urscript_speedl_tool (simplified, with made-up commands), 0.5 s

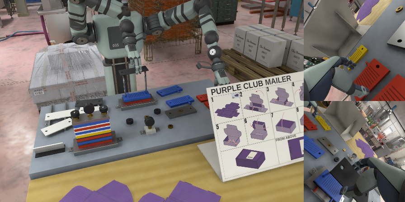R -92 461 1125, 0 100 0, 27 0 -96, 57, tips 13 3 104, 20 73 105, 5 74 105, -8 35 47. L 300 592 1081, 0 100 0, -30 0 95, 65, tips 12 0 105, 20 -77 105, 6 -78 106, -8 -34 55. Base. Camera 648, -2 49 87, 100 4 0

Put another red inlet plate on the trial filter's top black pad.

right: speedl(in_tool([0.005, 0.002, 0.010, -0.02, -0.02, 0.02]), a=5)
right: rq_move(120)
right: set_thumb([0.000, 0.000, 0.000])
right: set_index([0.000, 0.000, 0.000])
right: set_middle([0.000, 0.000, 0.000])
right: set_ring([0.000, 0.000, 0.000])
left: speedl(in_tool([-0.001, 0.000, 0.060, 0.00, 0.00, 0.00]), a=5)
left: rq_move(48)
left: set_thumb([0.000, 0.000, 0.000])
left: set_index([0.000, 0.000, 0.000])
left: set_middle([0.000, 0.000, 0.000])
left: set_ring([0.000, 0.000, 0.000])
set_base([0.000, 0.000, 0.000])
